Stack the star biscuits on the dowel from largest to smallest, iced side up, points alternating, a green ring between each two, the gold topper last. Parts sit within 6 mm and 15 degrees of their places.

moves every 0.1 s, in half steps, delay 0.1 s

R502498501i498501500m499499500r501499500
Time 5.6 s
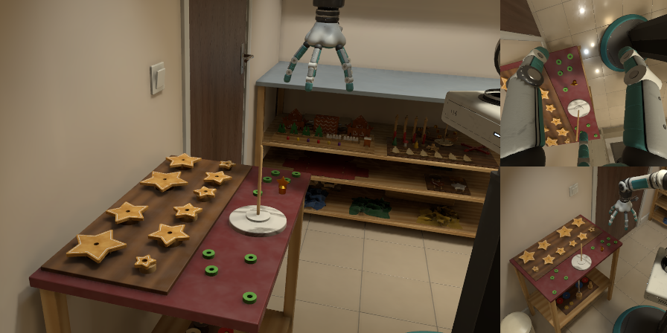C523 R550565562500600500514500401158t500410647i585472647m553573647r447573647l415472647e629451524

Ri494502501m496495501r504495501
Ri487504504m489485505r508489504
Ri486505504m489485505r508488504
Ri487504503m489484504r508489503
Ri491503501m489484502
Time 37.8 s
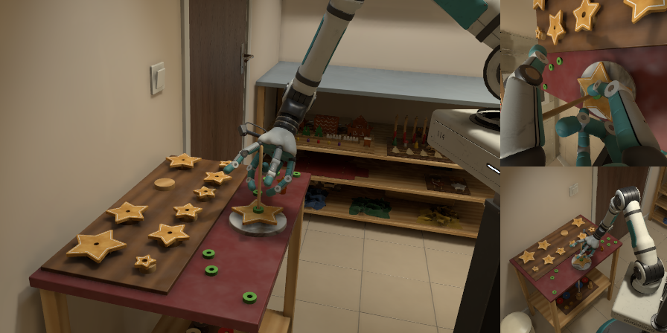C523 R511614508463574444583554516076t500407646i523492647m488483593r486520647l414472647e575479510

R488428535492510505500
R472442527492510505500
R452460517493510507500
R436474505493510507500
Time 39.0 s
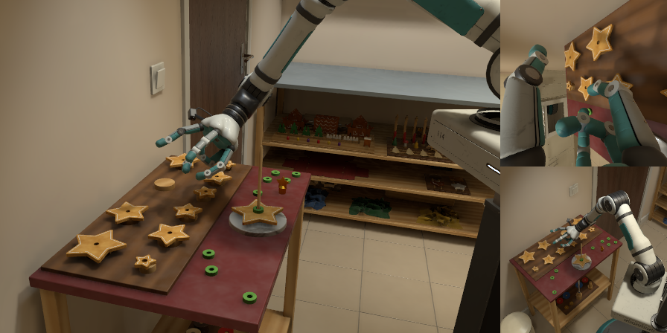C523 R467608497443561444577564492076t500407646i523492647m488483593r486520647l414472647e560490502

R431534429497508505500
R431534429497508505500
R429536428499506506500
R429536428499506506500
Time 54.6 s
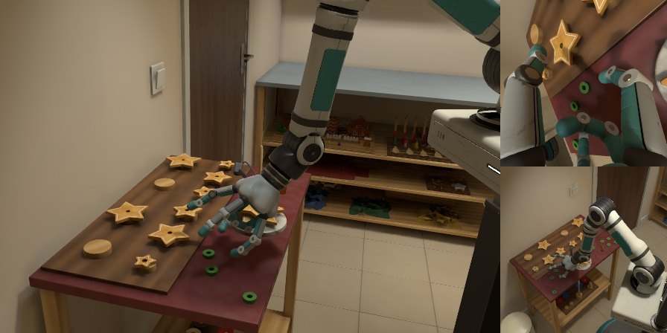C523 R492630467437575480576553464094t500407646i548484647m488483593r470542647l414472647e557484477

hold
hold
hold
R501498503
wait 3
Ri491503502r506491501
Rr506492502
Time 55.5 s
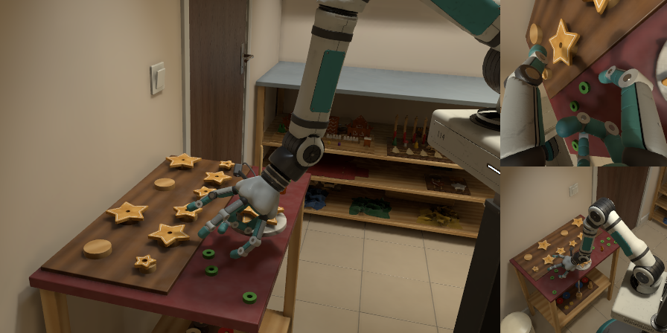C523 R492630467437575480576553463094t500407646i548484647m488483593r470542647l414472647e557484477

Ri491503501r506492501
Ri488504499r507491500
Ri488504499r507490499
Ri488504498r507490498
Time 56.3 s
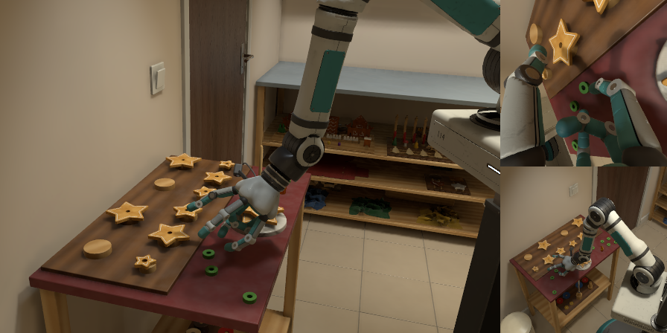C523 R492630467437575480576553463078t500407646i526492647m488483593r484522647l414472647e557484477

R489504498
R475510494
R470516491
R475518492
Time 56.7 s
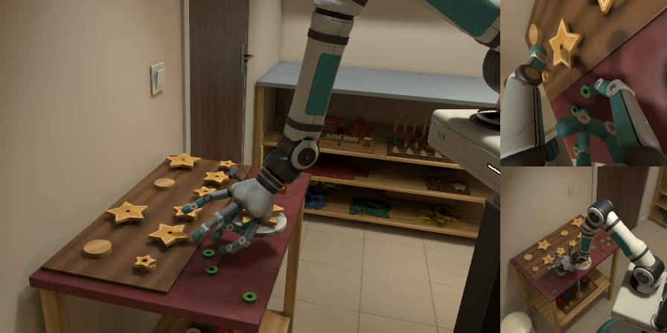C523 R488631466437575480576553463078t500407646i525492647m488483593r485522647l414472647e555486476

R484516495
R492512498
hold
R500500500
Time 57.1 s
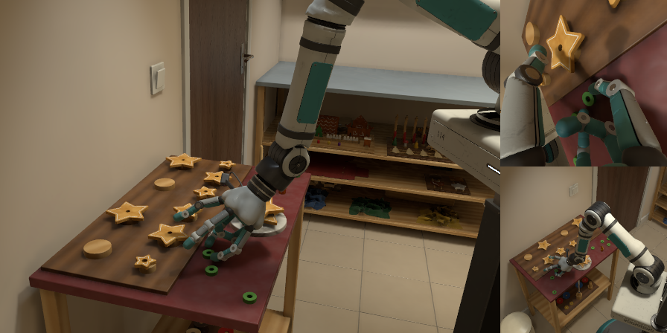C523 R485635465438575480576553463078t500407646i525492647m488483593r485522647l414472647e552490475

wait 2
Ri493503500r505493500
hold
Ri493502500
Ri492502499r504494499
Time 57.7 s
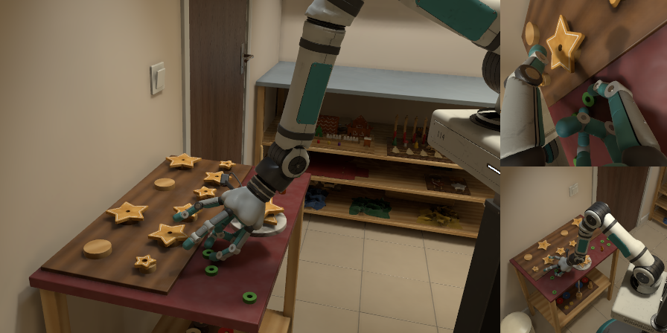C523 R485635465437575480576553463074t500407646i521493647m488483593r487518648l414472647e552490475

hold
hold
hold
Ri497502499r502498499
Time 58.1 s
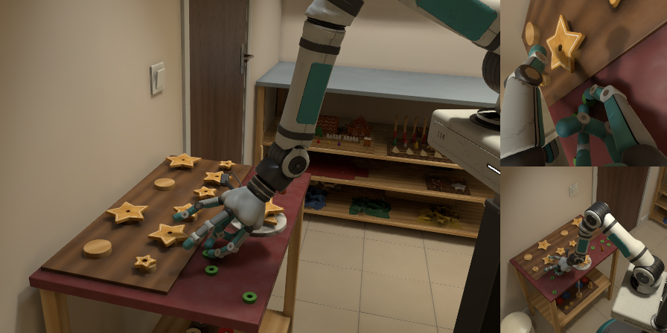C523 R485635465437575480576553463070t500407646i515495647m488483593r491512647l414472647e552490475

Ri496503499r503497499
Ri494503499r504497499
Ri494504498r505496498
Ri493505497r506496497
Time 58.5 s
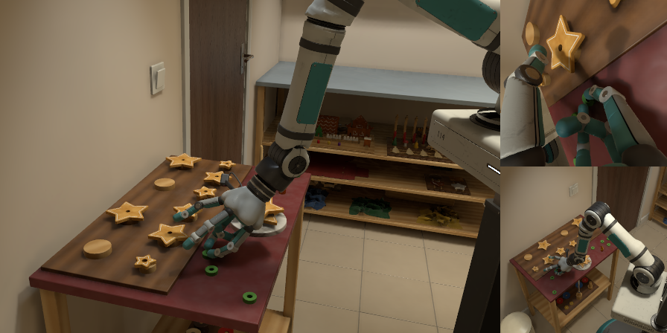C523 R485635465437575480576553463070t500407646i514495648m488483593r491512648l414472647e552490475

R502498501i493505495r507495496
R502490501
R502480501
R502468504
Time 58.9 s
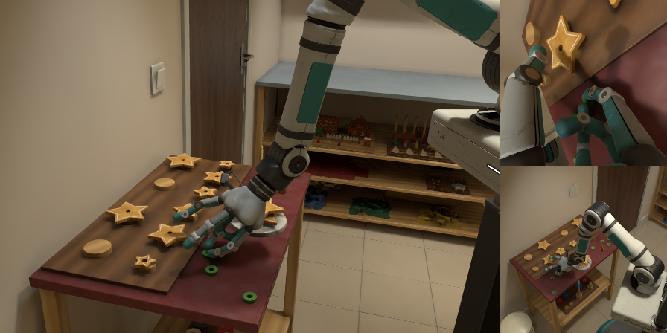C523 R485634465437575480576553463070t500407646i514495648m488483593r491512648l414472647e553489475

R506462506
R504472505
hold
hold
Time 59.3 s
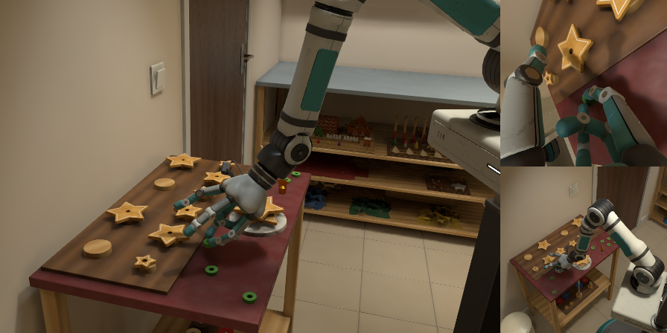C523 R485628466437575480576554463070t500407646i514495647m488483593r491512648l414472647e556484475

hold
R503486502
R504472505
R508458510500498500500
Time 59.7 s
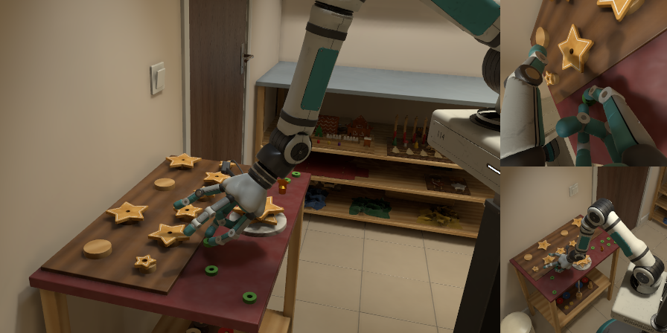C523 R485627466437575480576553463070t500407646i514495647m488483593r491512648l414472647e557483475

R512450515
R519440523500498500500
R525432532500496500500
R532426543
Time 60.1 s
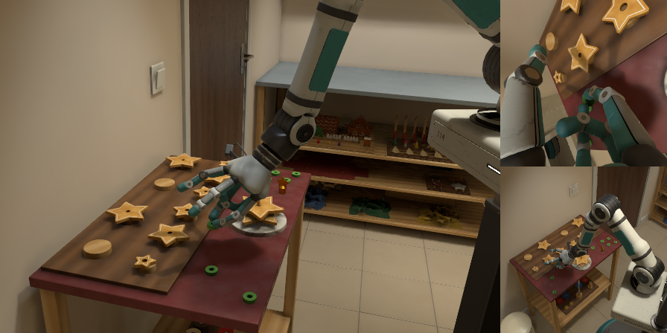C523 R488615470438575479577554465070t500407646i514495647m488483593r491512648l414472647e567472478

R538424549498498499500
R540422553498498499500
R541424556500496500500
R542428558
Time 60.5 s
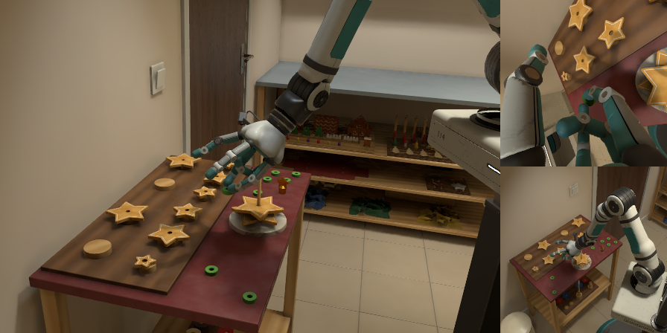C523 R495601479438575477577553466070t500407646i514495647m488483593r491512648l414472647e579463481

R542434561
R543442564499498497500
R543454564501496498500
R538470556
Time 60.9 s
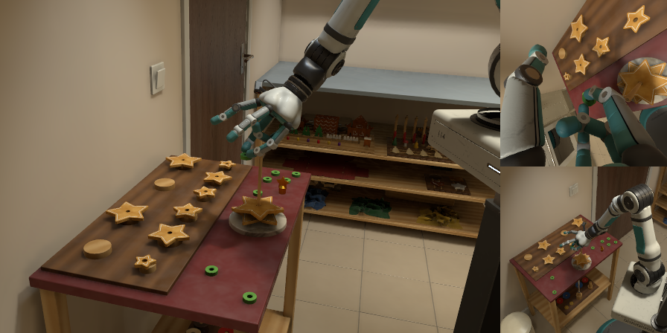C523 R504586492439575476578553467070t500407646i514495647m488483593r491512648l414472647e595455483

R533484546
R524494533
R516498524
R509498512
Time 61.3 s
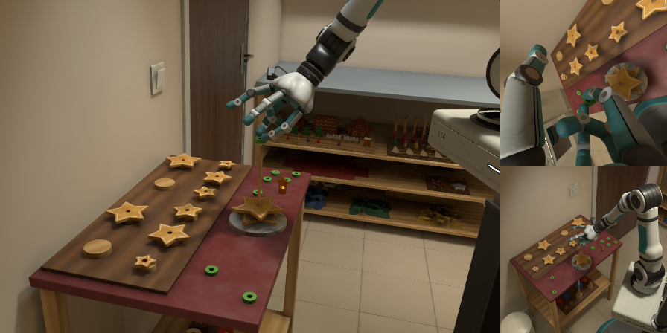C523 R511582502439576476578553468070t500407646i514495647m488483593r491512648l414472647e601453485

hold
hold
hold
hold
hold
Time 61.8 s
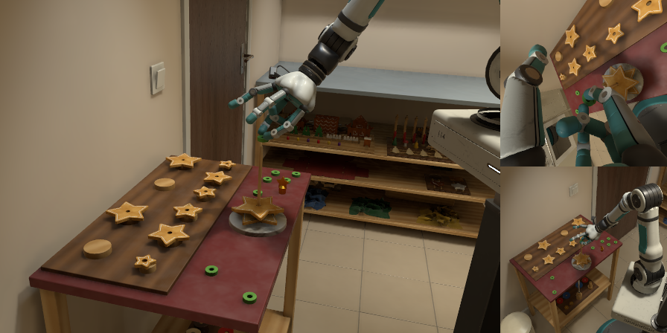C523 R512582504439576476579553468070t500407646i514495647m488483593r491512648l414472647e601453485

R500508500
R497516501
R497516501
R500512500
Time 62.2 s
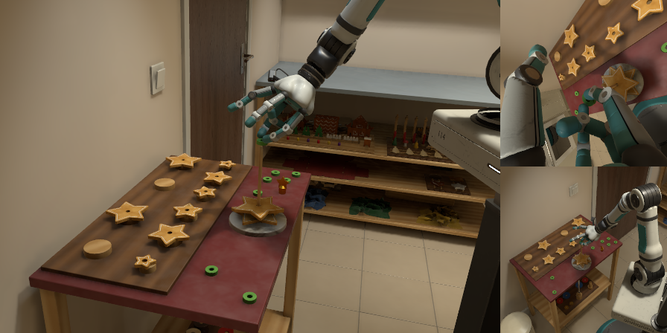C523 R511584504439576476579553468070t500407646i514495647m488483593r491512648l414472647e599454486

R501512498
R503514499
R502520501
R502528501
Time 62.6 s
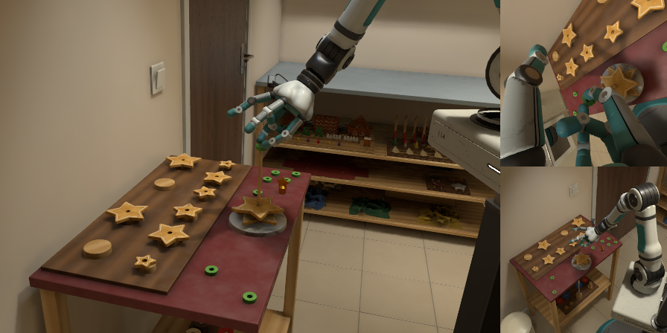C523 R511588504439576476579553468070t500407646i514495647m488483593r491512648l414472647e597455488

R503544499
R501554498
R500562500
R502566501
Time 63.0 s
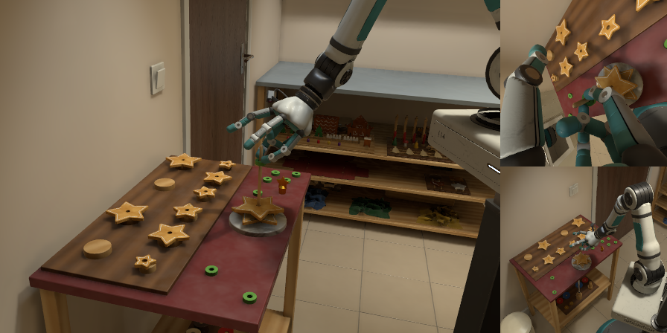C523 R511598503439576476579553468070t500407646i514495647m488483593r491512648l414472647e590459492

R502566501
R503564499499500502500
R503560499
R502554501500500500500
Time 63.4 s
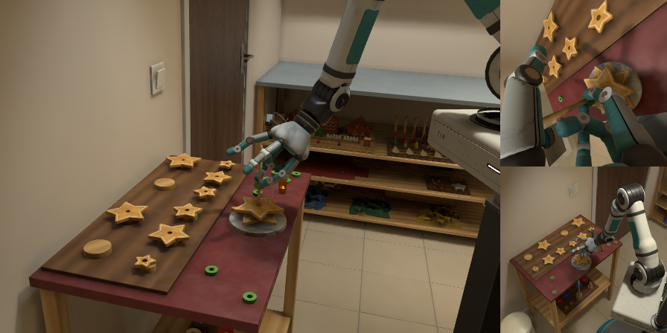C523 R511612503439575475579553468070t500407646i514495647m488483593r491512648l414472647e580468499

R503544499
R503532499
R503522499
R503514499
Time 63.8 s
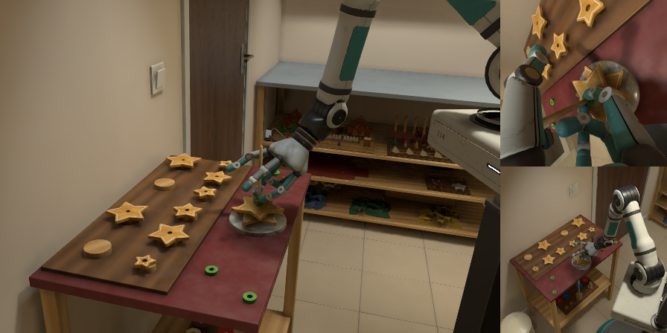C523 R511622504439576475579553468070t500407646i514495647m488483593r491512648l414472647e573476503

hold
hold
hold
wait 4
Ri507498500r495506500
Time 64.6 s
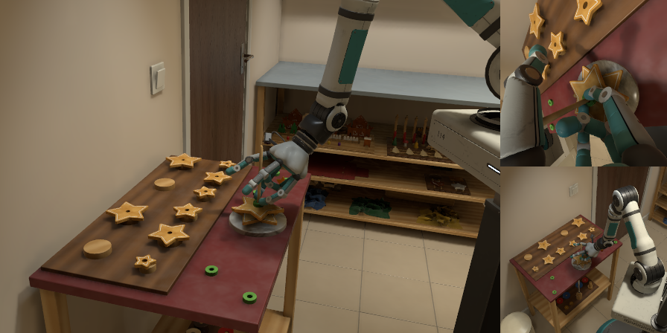C523 R511623504439576475579553468070t500407646i514495647m488483593r491512648l414472647e572477504

hold
Ri507497500r495506500
Ri508497500r496506500
Ri504498500r498503500
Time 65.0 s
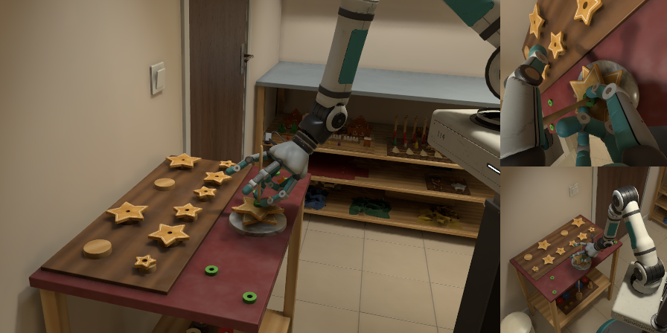C523 R511623504439576475579553468075t500407646i520493647m488483593r487518647l414472647e572477504

Ri503499500
hold
Rr500500499
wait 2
R503486499
R504470500499502502500
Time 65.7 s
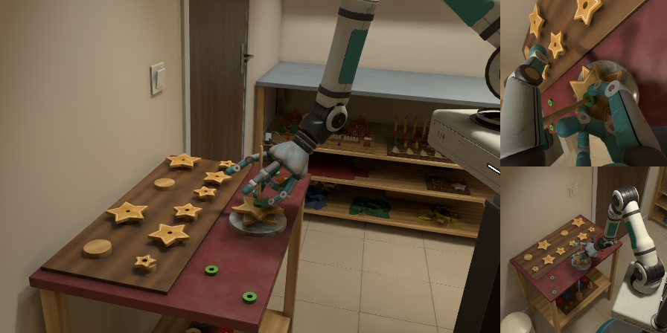C523 R511623504439576475579553468076t500407646i523492647m488483593r486520646l414472647e572477504

R511452505498506503500
R517440510500512504500
R521434520499518506500
R521434531496522510500
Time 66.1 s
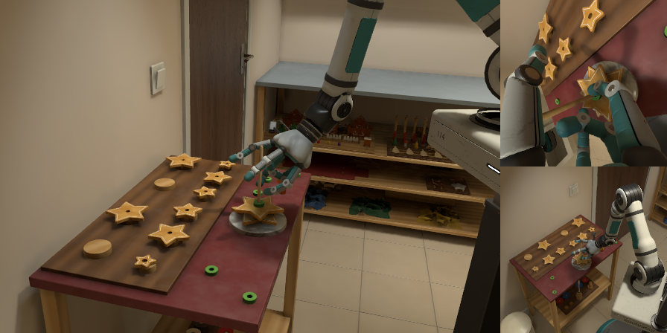C523 R513614505437574478576554464076t500407646i523492647m488483593r486520646l414472647e578470501

R511444544496522510500
R495458553499522509500
R475474564499520509500
R457486574499520509500
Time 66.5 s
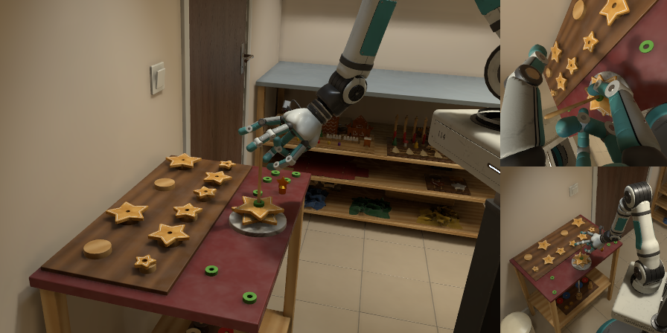C523 R514602514429569488565558452076t500407646i523492647m488483593r486520646l414472647e588463499

R445500582499520509500
R440508583499520509500
R438516582500518507500
R438522579502518508500
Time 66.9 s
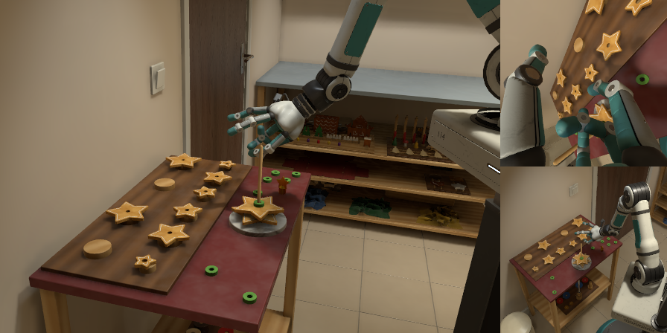C523 R503601531424565498554561442076t500407646i523492647m488483593r486520646l414472647e584468505

R437530576502518508500
R438536575502518508500
R439540573503516507500
R438542570501516505500
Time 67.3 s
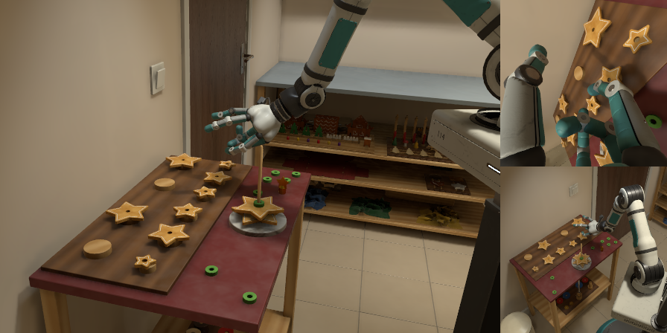C523 R489608549421560508543564436076t500407646i523492647m488483593r486520646l414472647e575480512

R438540570501516505500
R438540570503514507500
R440536567503512507500
R446532561502510504500
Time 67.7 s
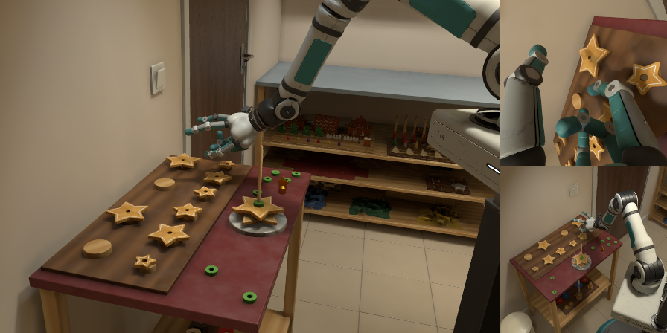C523 R475617565420557517533566433076t500407646i523492647m488483593r486520646l414472647e568495519

R455524550502508504500
R464516539502506504500
R476510528502504501500
R486504515
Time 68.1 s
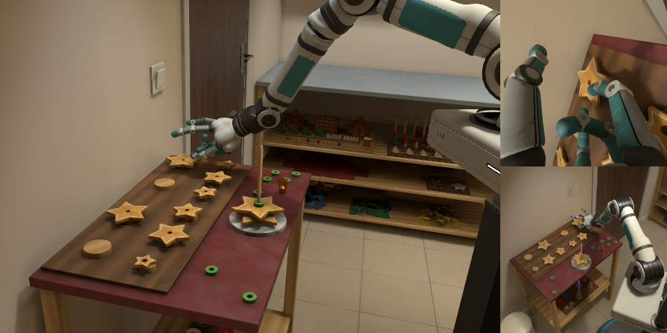C523 R464623577419555522527568431076t500407646i523492647m488483593r486520646l414472647e563510522

R494500506500502500500
hold
hold
hold
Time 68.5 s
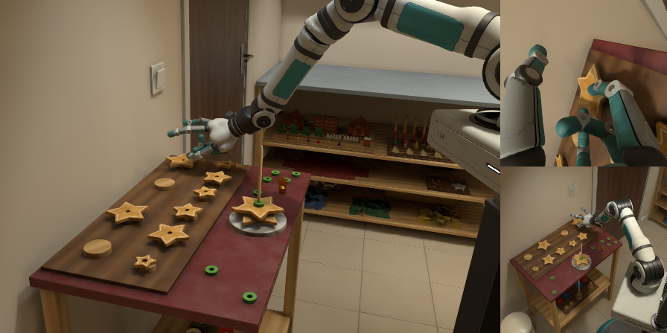C523 R462624579420555523527567431076t500407646i523492647m488483593r486520646l414472647e563511522

Ri508498499m502503511r495507499
Rm503504514
Ri508498499r495508500
Ri510497500m502503510r493510501
Ri511496501m501502507r493510501
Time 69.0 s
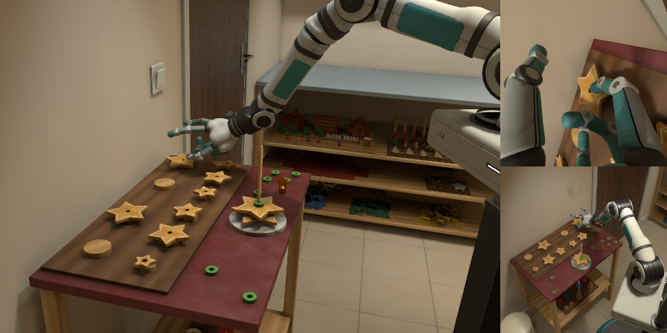C523 R462624579420555523527568431079t500407646i531490646m490486605r481527646l414472647e563511522

Ri512496501m501501507r492510501
Rm500501506
Rm500501506r497504500
Ri503499500m501501506
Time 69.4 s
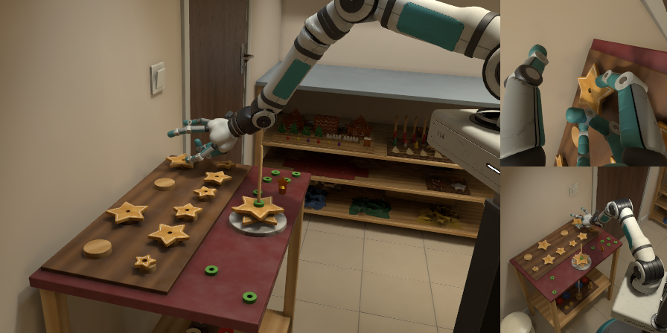C523 R462624579420555523527568431086t500407646i542486647m491488613r474536647l414472647e563511522

Rm501501506
Rm501501505
Rm501501505
R500498500m501502505
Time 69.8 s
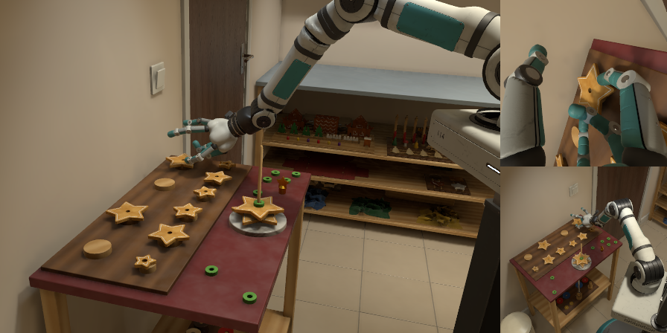C523 R462624579420555523527568431086t500407646i545486647m492489621r472538647l414472647e563511522

R489504503m501502505
R480512506m501502505
R481520505m501502505
R486522503m501501504
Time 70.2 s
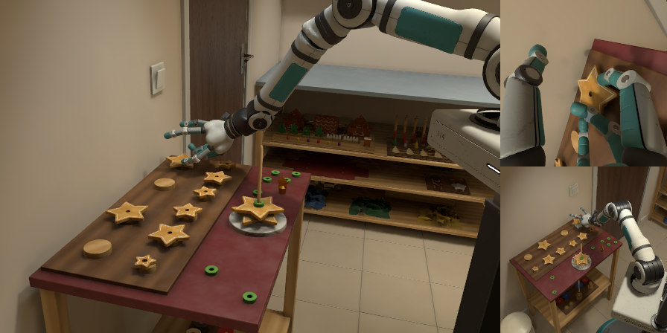C523 R458627580420555523527567431084t500407646i545486647m494492627r472538647l414472647e561516523

R495520501
R501514498
hold
hold
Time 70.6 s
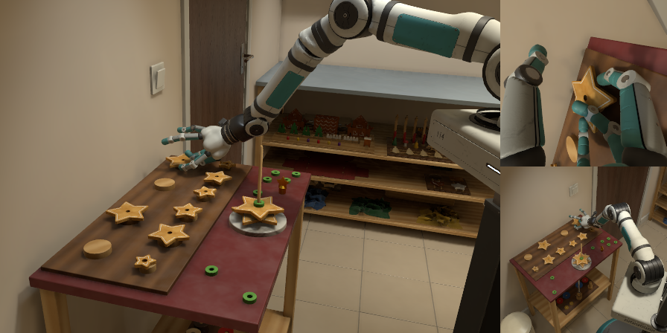C523 R458630580420555523527568431084t500407646i545486647m494492630r472538647l414472647e561519523

R501498498
hold
Ri490503500r506492500
Ri490503501r506492501
Ri490503501r506492501
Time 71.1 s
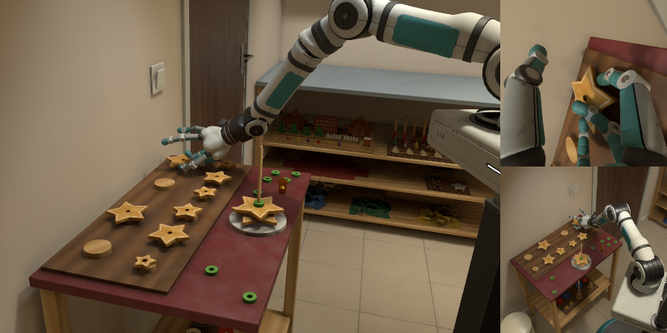C523 R457630580420555523527568431083t500407646i544486647m494492630r473537647l414472647e560520523

Ri489503500r506491500
Ri488505498r507491499
Ri488506497r509490498
hold
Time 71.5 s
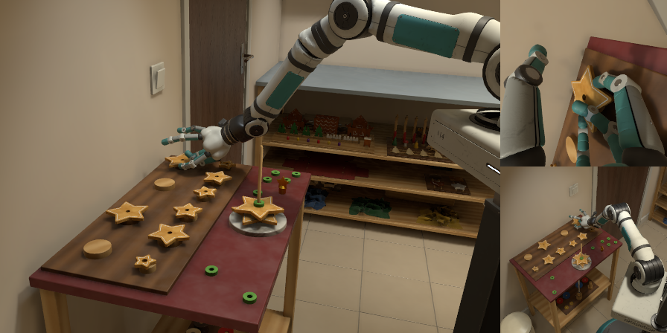C523 R457630580420555523527568431079t500407646i536487649m494492630r475531649l414472647e560520523

Ri490506497
hold
Rr510492497
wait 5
R504496498
hold
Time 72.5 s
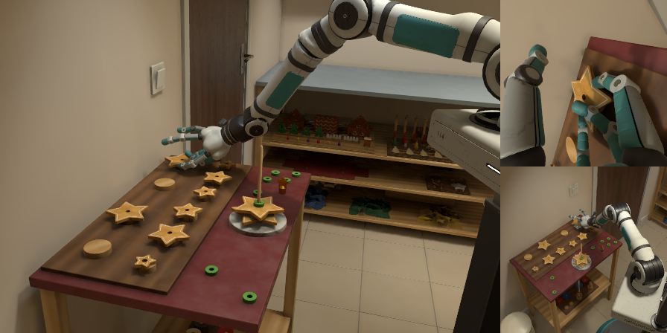C523 R457630580420555523527568431079t500407646i536487649m494492630r476531649l414472647e560520523

hold
hold
R501488498
R501478498
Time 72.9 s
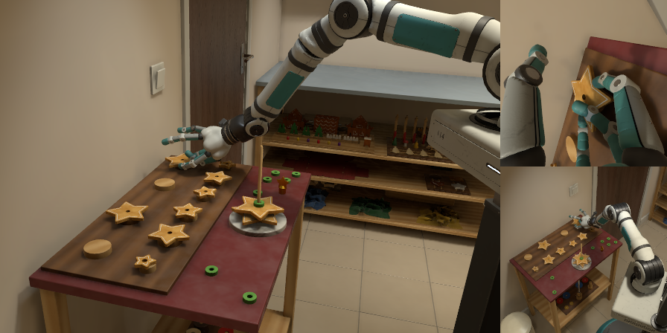C523 R458630580420555523526568431079t500407646i536487649m494492630r476531649l414472647e560519523

R503466495
R504460493
R505472496
R504488498
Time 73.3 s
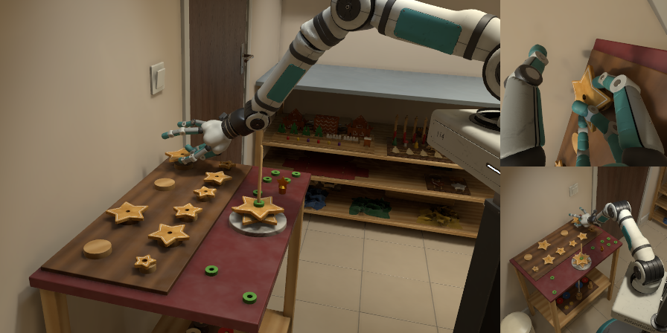C523 R458623579419555523526568431079t500407646i536487649m494492630r476531649l414472647e561513522

hold
hold
R501492498502496501500
R504486498502492501500
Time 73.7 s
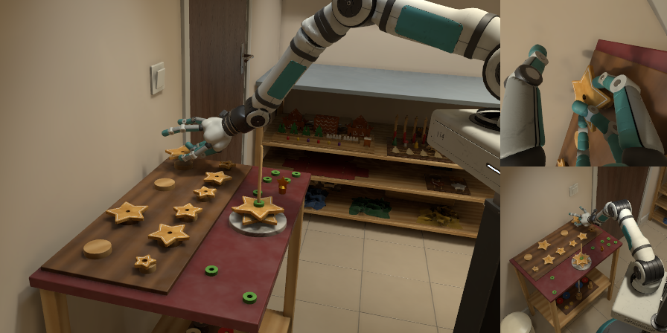C523 R458623579419555522527568432079t500407646i536487649m494492630r476531649l414472647e562513522

R505478496500488500500
R508474495500484500500
R510468492500476500500
R513462487500470500500
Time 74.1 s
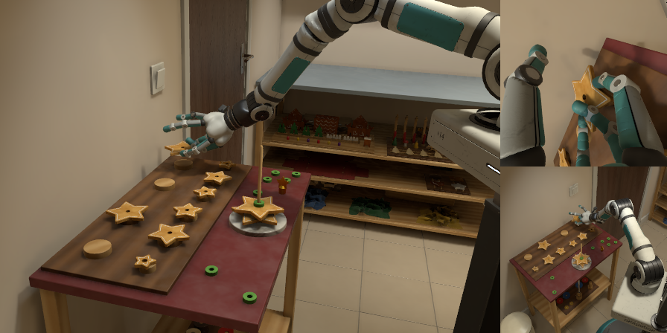C523 R459619578417555514534568435079t500407646i536487649m494492630r476531649l414472647e563511523

R521454478499466502500
R530448467499464502500
R542446451500462500500
R549444439498462499500
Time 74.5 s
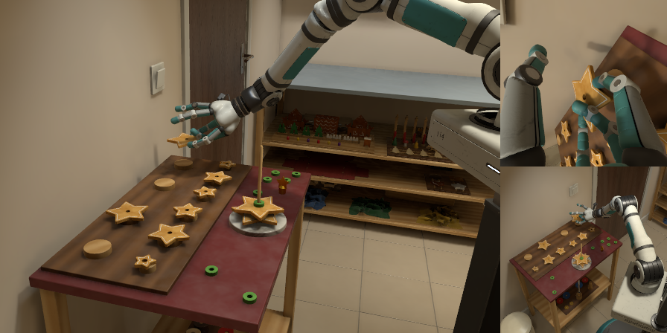C523 R463609573416554494548568445079t500407646i536487649m494492630r476531649l414472647e568505525

R555446428498464499500
R559448423500466500500
R560450422500468500500
R559452419498468499500
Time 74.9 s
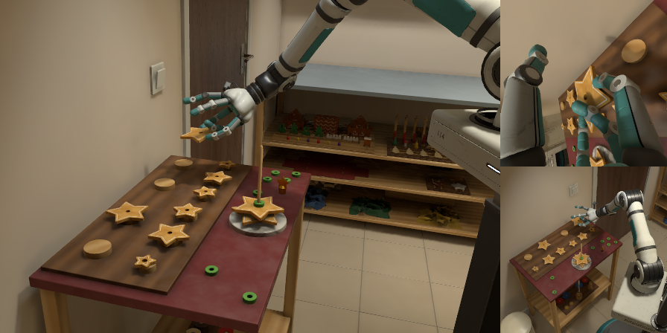C523 R475598557421555473561568459079t500407646i536487649m494492630r476531649l414472647e574493523

R560456417498468499500
R560458417499468502500
R560458417499466502500
R560460417498462499500
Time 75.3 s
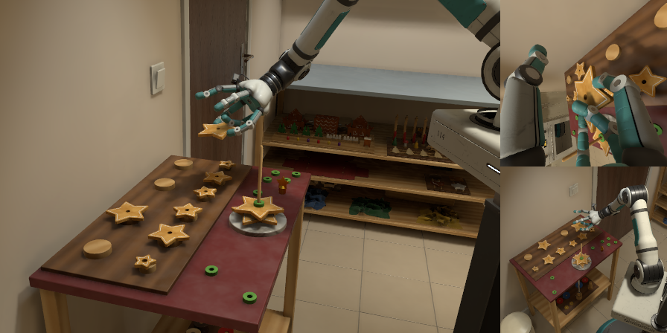C523 R488590539429554456568568474079t500407646i536487649m494492630r476531649l414472647e580481518

R560466417498460499500
R560474417500462500500
R557482418500464500500
R556490420497468501500
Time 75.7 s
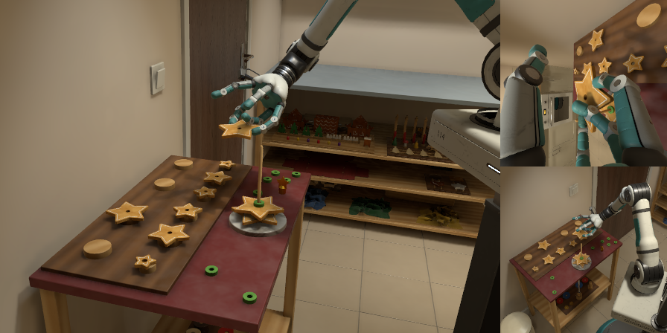C523 R501583522444555438573568494079t500407646i536487649m494492630r476531649l414472647e584474513

R549498431497476501500
R540502447500482500500
R527502463500488500500
R519500476
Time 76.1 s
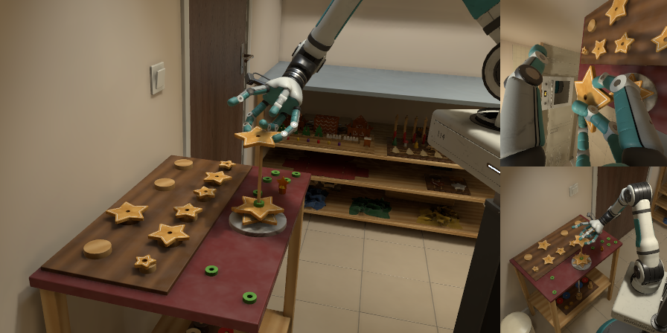C523 R511583508455555430573568506079t500407646i536487649m494492630r476531649l414472647e586469508

R510500487500496500500
hold
hold
hold
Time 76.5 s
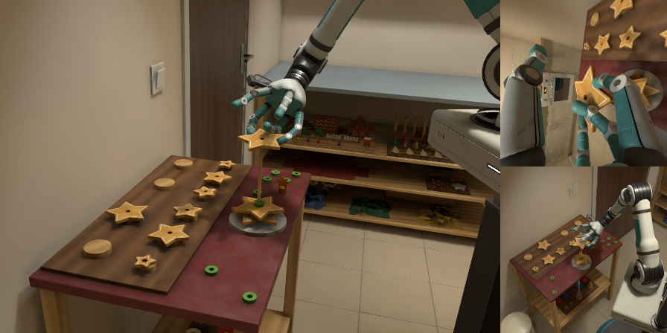C523 R512584506456555429573568507079t500407646i536487649m494492630r476531649l414472647e586469508

R503498499
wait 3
R503506499493500503500
R502512501487502506500
R502514501490502505500
